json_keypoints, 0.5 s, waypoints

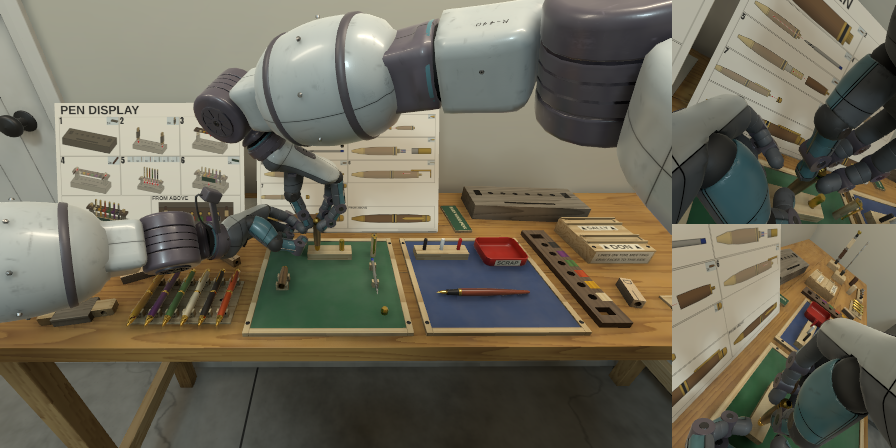R 807 42 89, 1 -1 -100, 14 -99 1, 3, tips 21 46 152, 34 68 154, 9 69 154. L 808 61 45, 8 -91 -40, -99 -13 10, 13, tips 24 -34 134, 26 -81 136, 8 -54 93. Base. Head 0 32. Camera 268 0 420, 85 0 -53, 0 -100 0
{"right": {"points": [806.2, 43.3, 208.8, 805.3, 53.6, 88.7, 808.5, 31.3, 88.9], "thumb": [21.1, 45.6, 152.3], "index": [33.7, 68.3, 154.3], "middle": [8.7, 68.9, 154.1]}, "left": {"points": [799.4, 170.8, 93.6, 792.0, 59.4, 46.8, 824.8, 63.6, 43.3], "thumb": [24.0, -34.4, 133.7], "index": [26.0, -81.4, 135.6], "middle": [8.4, -54.5, 92.6]}, "base": [0.0, 0.0, 0.000], "head": [0.003, 0.564]}

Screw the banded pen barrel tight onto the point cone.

{"right": {"points": [806.6, 43.9, 206.9, 804.8, 57.7, 86.8, 809.1, 28.3, 87.0], "thumb": [20.8, 41.7, 152.5], "index": [34.1, 73.0, 154.5], "middle": [8.6, 73.2, 154.1]}, "left": {"points": [799.6, 171.0, 93.4, 792.0, 59.5, 46.6, 825.1, 63.8, 43.1], "thumb": [24.0, -34.5, 133.7], "index": [26.1, -80.8, 135.5], "middle": [8.4, -54.0, 91.9]}, "base": [0.0, 0.1, 0.000], "head": [0.003, 0.565]}
